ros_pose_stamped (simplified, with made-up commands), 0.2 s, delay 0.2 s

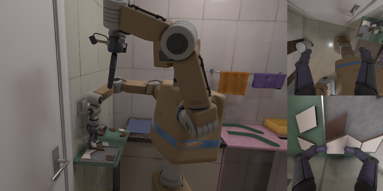R 446 -248 35, 5 -2 -100, 25 97 -1, 42, tips 0 -28 131, 0 30 131. L 333 197 513, 15 0 -99, 0 -100 0, 126, tips 0 75 146, 0 -74 147. Base. Camera 329 816 604, -18 -96 -22, -98 17 4
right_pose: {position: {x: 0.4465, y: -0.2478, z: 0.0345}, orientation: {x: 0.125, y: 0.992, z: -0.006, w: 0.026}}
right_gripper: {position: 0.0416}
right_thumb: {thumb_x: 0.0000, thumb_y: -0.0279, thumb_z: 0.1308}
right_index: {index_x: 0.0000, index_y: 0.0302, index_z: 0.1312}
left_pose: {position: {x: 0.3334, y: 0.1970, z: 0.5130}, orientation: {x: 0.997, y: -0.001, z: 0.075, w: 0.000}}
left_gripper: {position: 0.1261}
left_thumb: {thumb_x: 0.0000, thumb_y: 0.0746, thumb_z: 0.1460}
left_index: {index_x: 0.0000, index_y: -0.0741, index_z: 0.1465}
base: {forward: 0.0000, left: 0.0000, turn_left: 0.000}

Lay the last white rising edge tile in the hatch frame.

right_pose: {position: {x: 0.4465, y: -0.2491, z: 0.0325}, orientation: {x: 0.125, y: 0.992, z: -0.006, w: 0.026}}
right_gripper: {position: 0.0268}
right_thumb: {thumb_x: 0.0000, thumb_y: -0.0227, thumb_z: 0.1291}
right_index: {index_x: 0.0000, index_y: 0.0222, index_z: 0.1282}
left_pose: {position: {x: 0.3334, y: 0.1971, z: 0.5129}, orientation: {x: 0.997, y: -0.001, z: 0.075, w: 0.000}}
